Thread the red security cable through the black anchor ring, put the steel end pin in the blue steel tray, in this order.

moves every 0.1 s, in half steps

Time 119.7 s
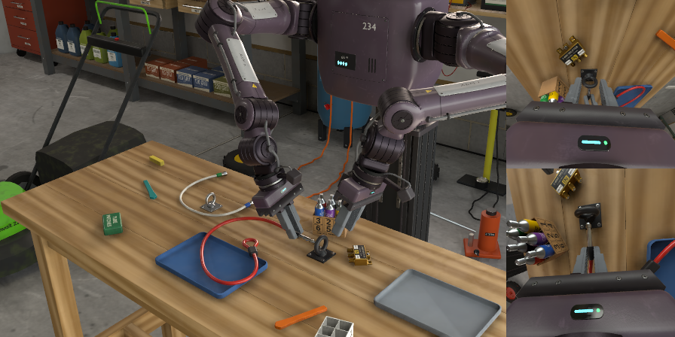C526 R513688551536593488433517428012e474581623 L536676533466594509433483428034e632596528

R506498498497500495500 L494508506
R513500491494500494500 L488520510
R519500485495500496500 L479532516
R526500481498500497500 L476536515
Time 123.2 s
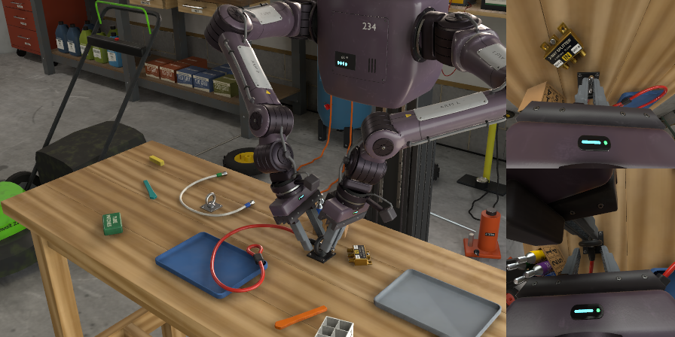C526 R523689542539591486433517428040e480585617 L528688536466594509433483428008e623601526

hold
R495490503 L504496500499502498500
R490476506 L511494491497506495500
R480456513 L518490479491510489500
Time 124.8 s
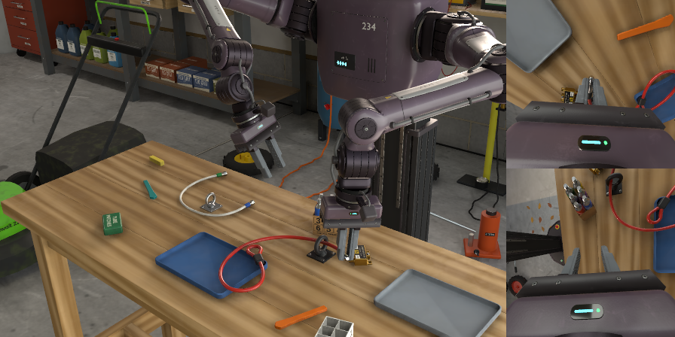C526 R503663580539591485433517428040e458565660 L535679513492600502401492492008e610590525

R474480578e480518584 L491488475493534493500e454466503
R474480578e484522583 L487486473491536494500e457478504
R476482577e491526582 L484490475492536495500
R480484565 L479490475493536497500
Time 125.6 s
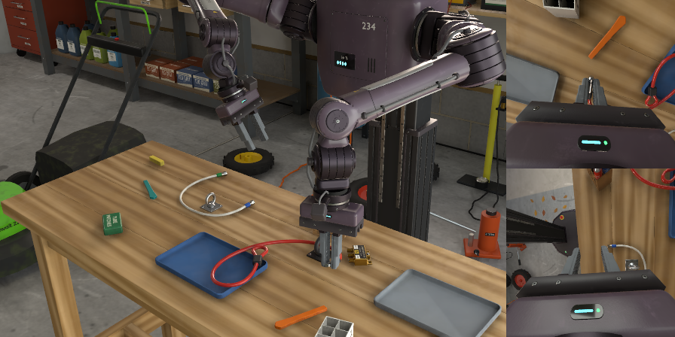C526 R494656607539591485433517428040e456571689 L526675501498600494411501545008e594583527

L465492475492536498500
L465492479492536498500
L466492484492536498500
L468494487492536498500
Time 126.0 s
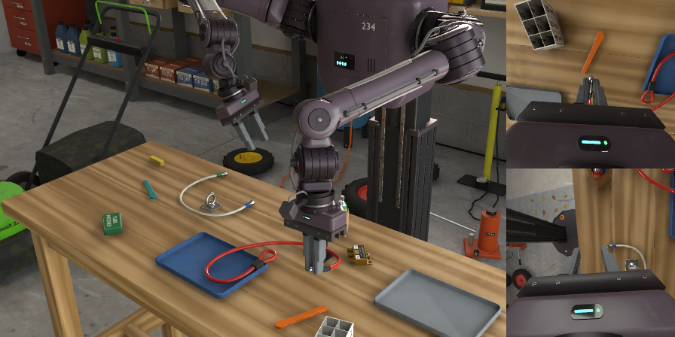C526 R494656607539591486433517428040e456571689 L517674495497599489429506570008e585582530

L468494487492534498500
L467496490492534498500
L468496494493536500500
L467498497490536499500
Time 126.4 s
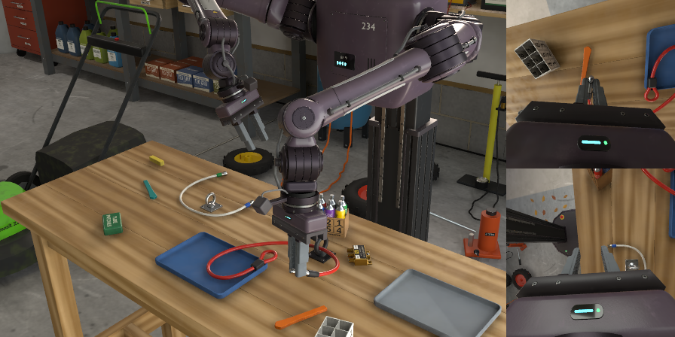C526 R494656607539591486433517428040e456571689 L510673493495599485448510585008e578581533

L467498500491534496500
L464498504491534496500
L462498508491536496500
L462500510490536495500
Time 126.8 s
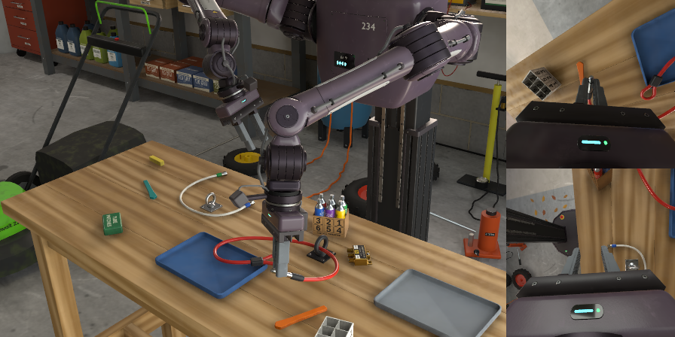C526 R494656607539591486433517428040e456571689 L500673493492598479476518595008e571581537

L460500516490534492500e457522525
L461502520491534494500e458526524
L461504525491534494500e462516526
L462502526490534495500e462516526
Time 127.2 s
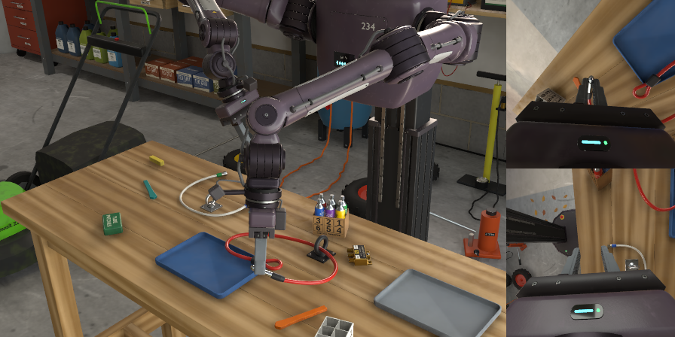C526 R494656607539591486433517428040e456571689 L491674497491596475503525597008e563584541

L466504529490534495500e467520523
L467506530491534494500
L469504529491534494500
R503498501 L471504533491536494500
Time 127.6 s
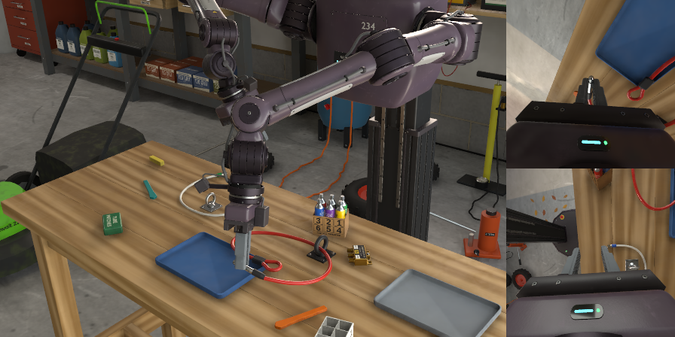C526 R494656607539591486433517428040e456571689 L483675503490595471526530592008e558586546

L472506534491536494500e478512521
L471508537490534495500e476514522
L471510544488534493500e472516527
L471512552487534491500e469510534
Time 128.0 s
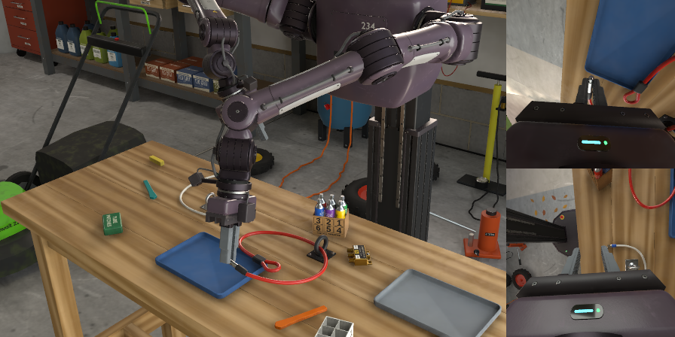C526 R494656607539591486433517428040e456571689 L475678512487594467554535576008e553587550

L471514559487532491500e469512537
L471514566487532491500e470520535
L476518567489530490500e474524533
L478518566487530491500e477524531
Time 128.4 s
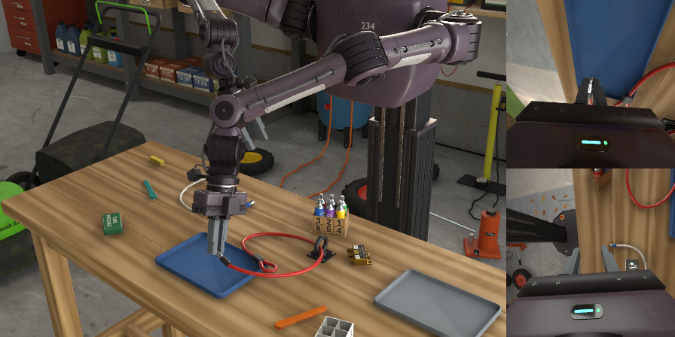C526 R494656607539591486433517428040e456571689 L468682526485592462573535558008e548590557

L483518566487530491500e479526530
L486516556491526494500e486528523
L491510541492518495500e489526519
L496506524496512498500e492522510
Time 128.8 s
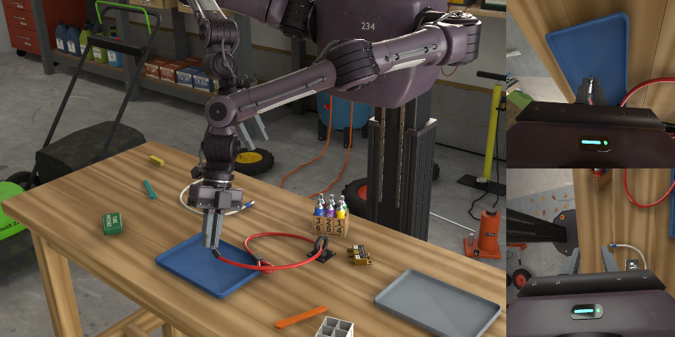C526 R494656607539591486433517428040e456571689 L465685539484589458585534541008e544595562

Le498508504
hold
hold
hold
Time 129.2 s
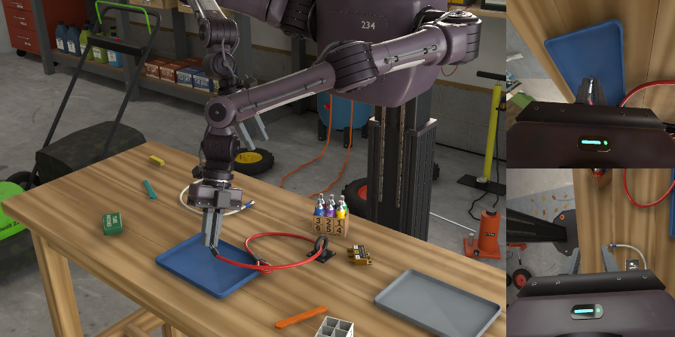C526 R494656607539591486433517428040e456571689 L465686540483589458586534539008e544595563

hold
hold
R503498498
hold
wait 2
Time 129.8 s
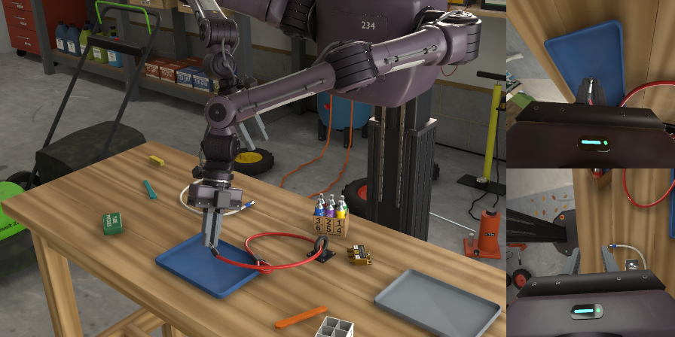C526 R494656606539591486433517428040e456571688 L465686540483589458586534539008e544595562

L502506499
L502516499
L502520499
L502518499501502502515
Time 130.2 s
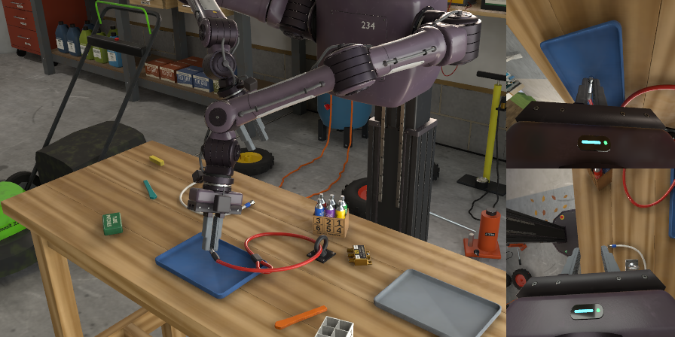C526 R494656607539591486433517428040e456571688 L465689540483589458586534539008e544597563

R503498501 L502512499e503520498
L502502499e502514499
hold
hold
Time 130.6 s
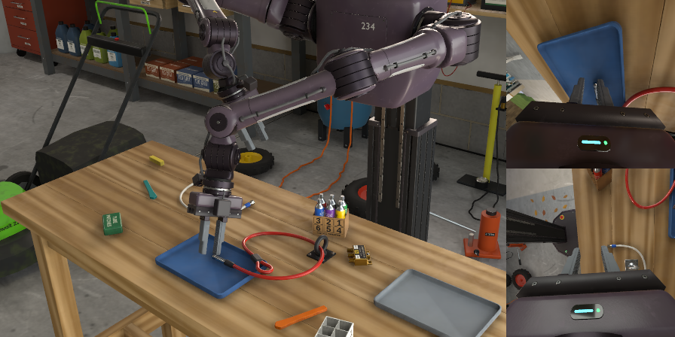C526 R494656606539591486433517428040e456571689 L464691539483589459586534539023e544599563

hold
L506496501
L506480501
L507464500
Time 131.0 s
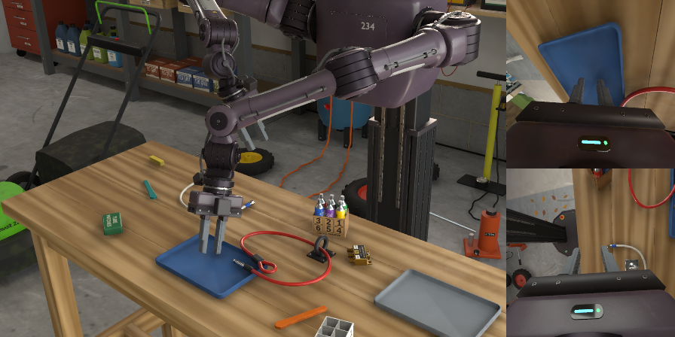C526 R494656607539591486433517428040e456571689 L464689540483589459586534538023e545598562

L513452501
L523446502
L539438506
L555438508
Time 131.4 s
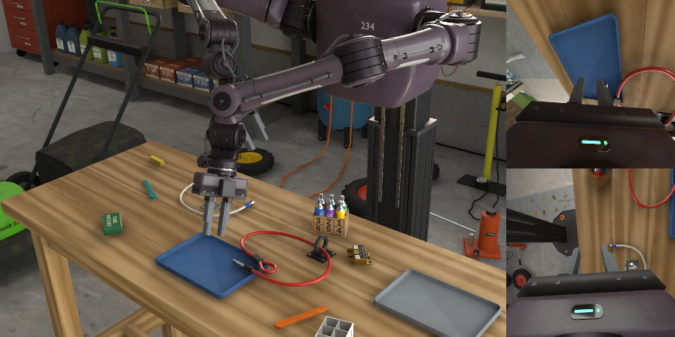C526 R494656607539591486433517428040e456571689 L469677540482589459586535538023e549589555

L549450507
L537466505
L521482503
hold
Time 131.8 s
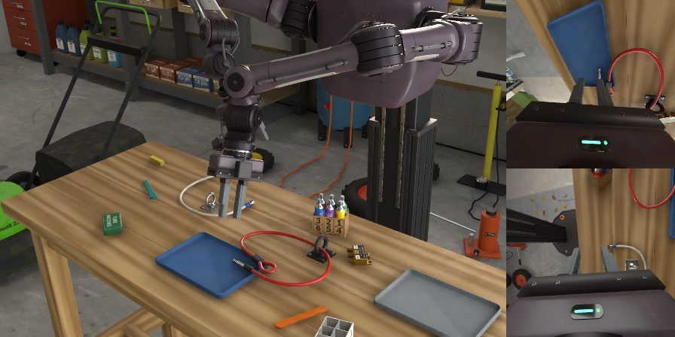C526 R494656607539591486433517428040e456571689 L477669541482589459586535538023e555583549

hold
hold
hold
hold
L504500500
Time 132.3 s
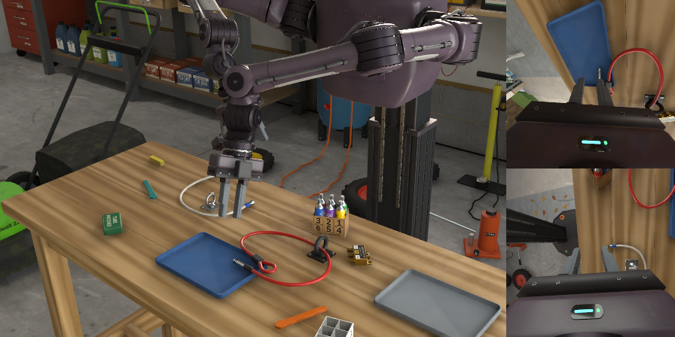C526 R494656607539591486433517428040e456571689 L477669541483589459586534538023e555583549

L506500498
hold
hold
hold
L506506494504498500500
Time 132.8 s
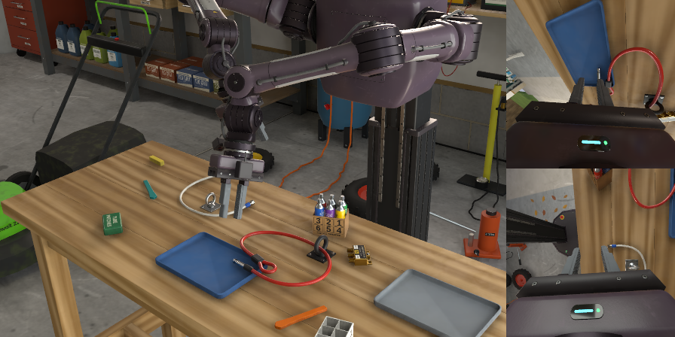C526 R494656607539591486433517428040e456571689 L477670541483589459586534538023e555583549

L509516487512496500500
L510528479519492500500
L512538474525488498500
L514546470529486498500
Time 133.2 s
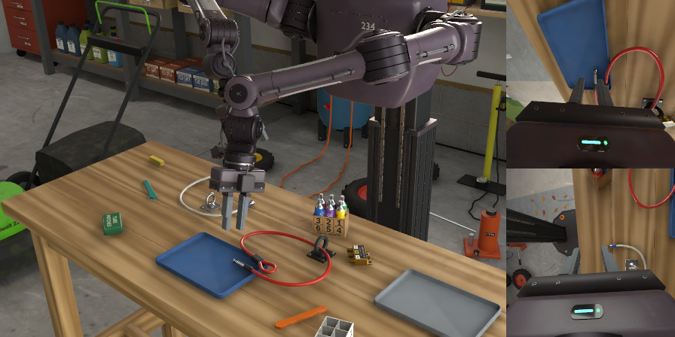C526 R494656607539591486433517428040e456571689 L479676537486594470583527548023e558587546

L514546470531486500500
L513540475526488500500
L511536481522490500500
L508532490513494499500
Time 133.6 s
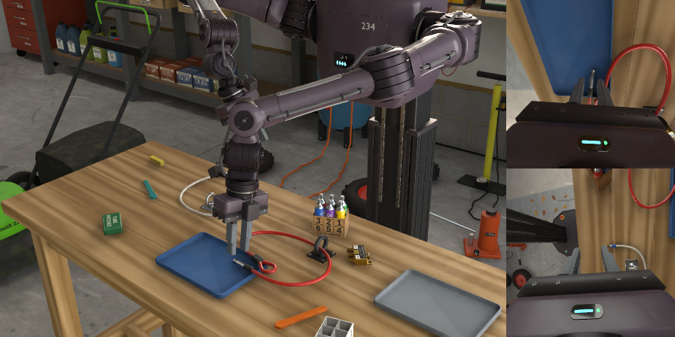C526 R494656606539591486433517428040e456571689 L481686531489599489578516560023e559595544

L506528494504498500500
L503526498
L506526498
L504514500
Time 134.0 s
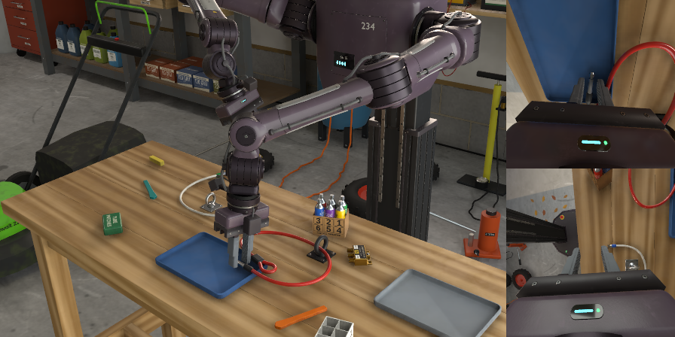C526 R494656607539591486433517428040e456571689 L481692530489599491578514561023e558599545

hold
hold
L504500502500500500476
hold
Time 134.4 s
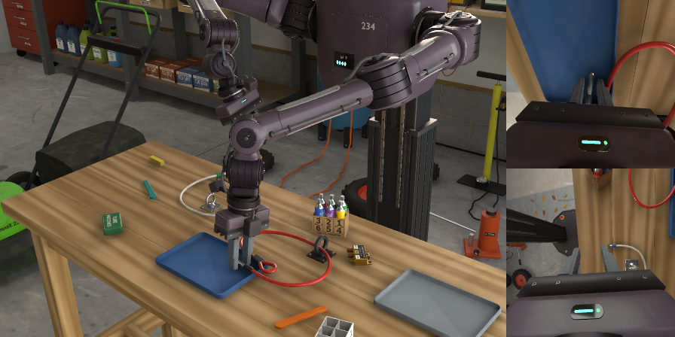C526 R494656607539591486433517428040e456571689 L481693530489599491578514561023e558599545

hold
hold
hold
hold
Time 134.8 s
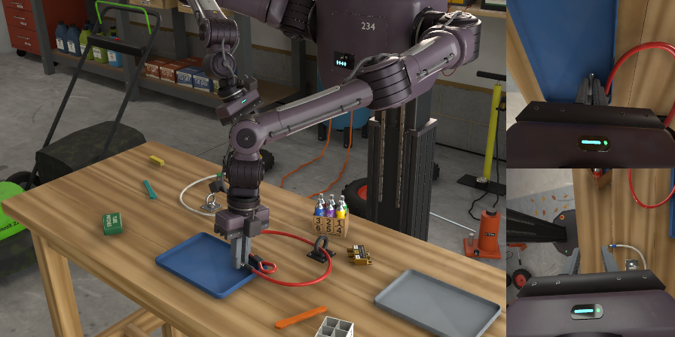C526 R494656607539591486433517428040e456571689 L481693530489599491578514561009e558599545

hold
hold
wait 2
L490484504500498504500
L478472510499496510500
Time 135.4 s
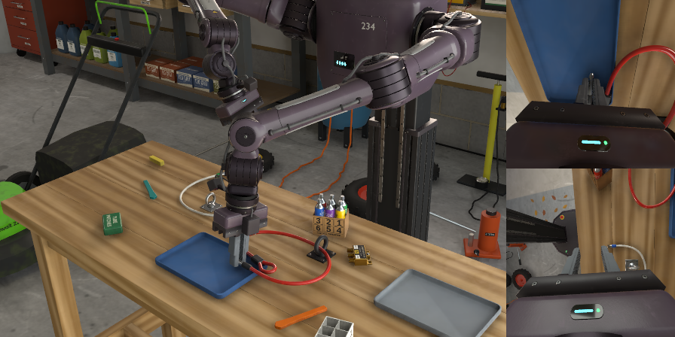C526 R494656606539591486433517428040e456571689 L480692530488599491577515561009e558598545

L462468515499494513500
L448470519498492515500
L435478525497492518500
L432490527496494519500
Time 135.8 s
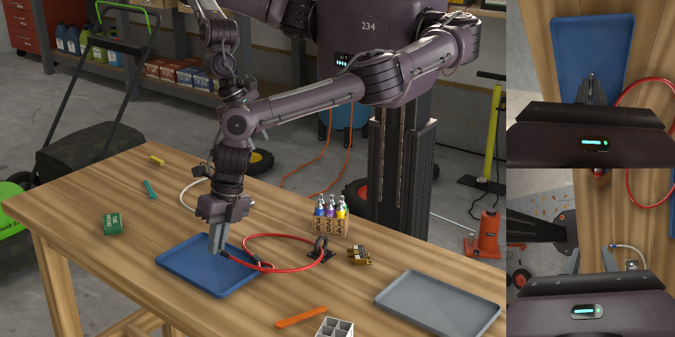C526 R494656607539591486433517428040e456571689 L466686535476596489571525566009e555597548

L430494528496494519500
L430494528497494518500
L432494527498494520500
L433494526497494518500
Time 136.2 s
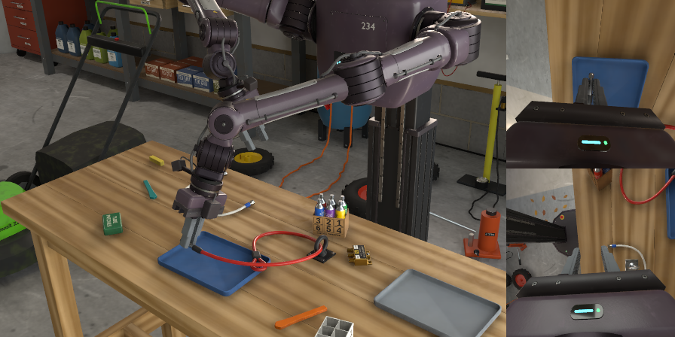C526 R494656607539591486433517428040e456571689 L450685541464592485563536569009e548600557

L445494521498494515500
L461496517499496513500
L481496507
hold
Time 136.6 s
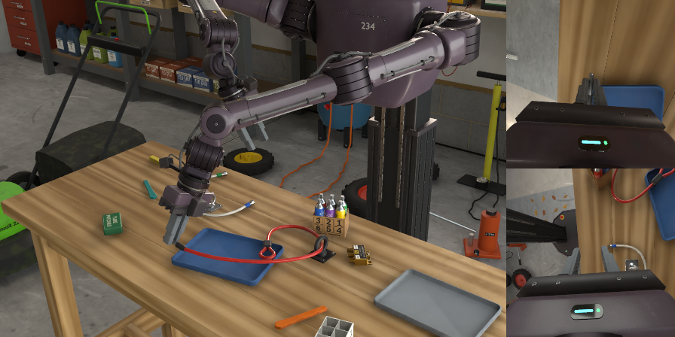C526 R494656607539591486433517428040e456571688 L443685543459590483558540571009e543603566

hold
hold
L513500501499506498500
L526500500500512496500
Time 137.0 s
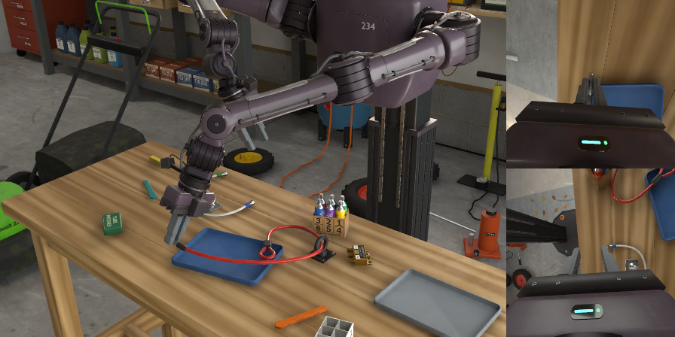C526 R494656607539591486433517428040e456571689 L443685543459590483559540570009e544603565

L544500495500520493500
L560502493500526488500
L570504491499530487500
L573504492500532486500
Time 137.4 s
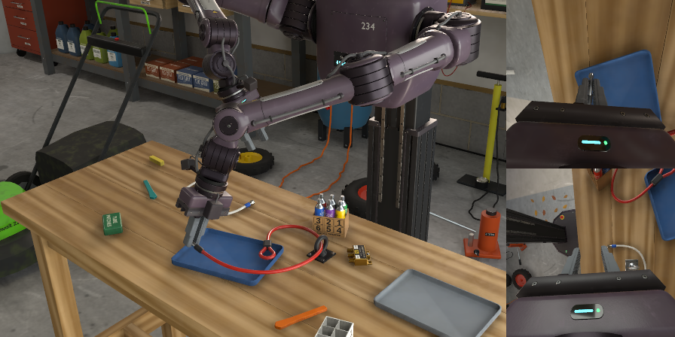C526 R494656606539591486433517428040e456571689 L454686542464593489574536557009e551599553

L568506492500530486500
L558508494500526488500
L544510495499516491500
L533514496500508496500
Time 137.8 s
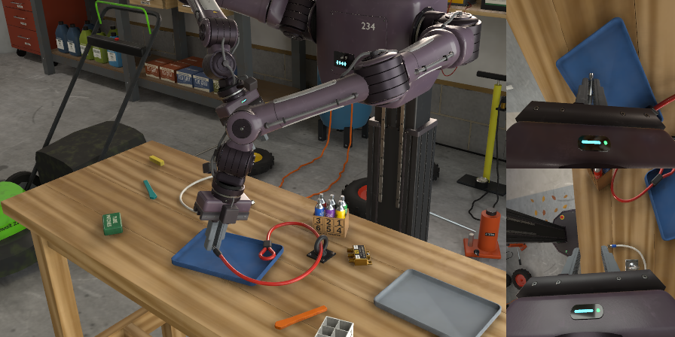C526 R494656607539591486433517428040e456571689 L466688541470595495586529542009e557597546

L525516498501504497500
L521518499502500499515
L513510499
hold
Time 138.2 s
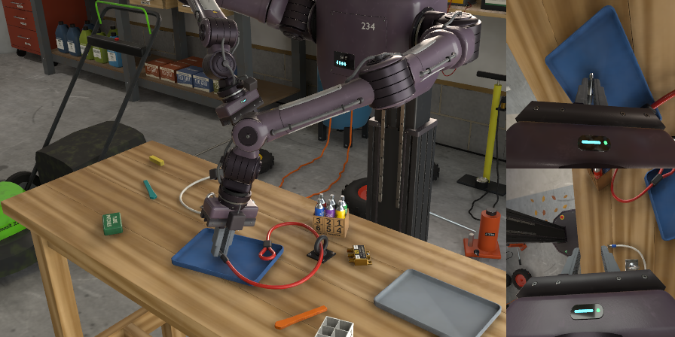C526 R494656606539591486433517428040e456571689 L469692540471596496586528542017e559598544

hold
hold
hold
L504496500
L504488500
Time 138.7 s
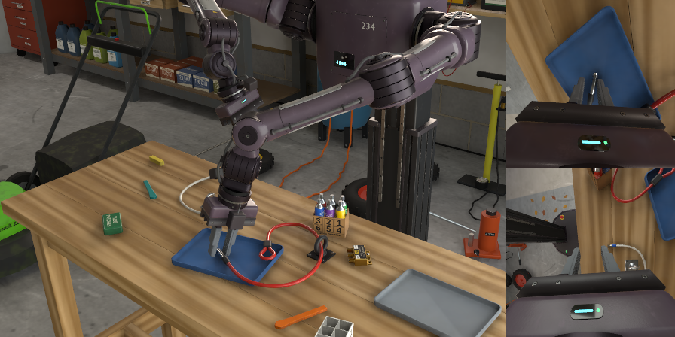C526 R494656607539591486433517428040e456571689 L469691540471596496586528542024e560598544

L503476501
L504464502
L506456506
L509452513
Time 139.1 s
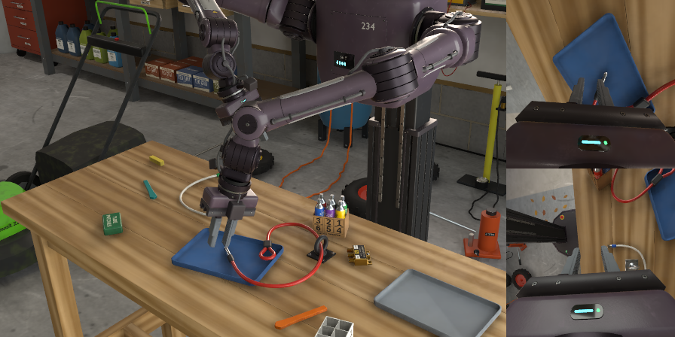C526 R494656607539591486433517428040e456571689 L469684541471596496586528542024e561594543

L510456520
L509464518
L509474513
L505486508
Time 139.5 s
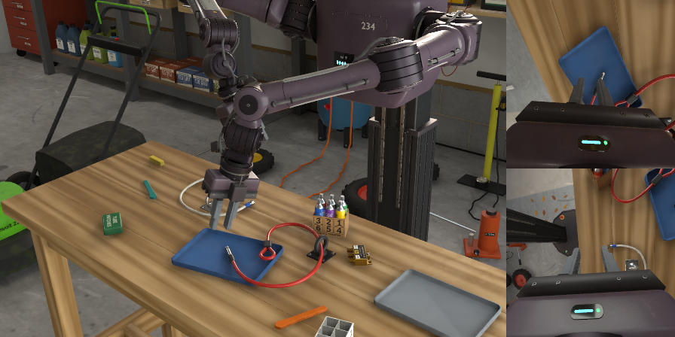C526 R494656607539591486433517428040e456571689 L471676544471596496586528542024e563589541

hold
hold
hold
hold
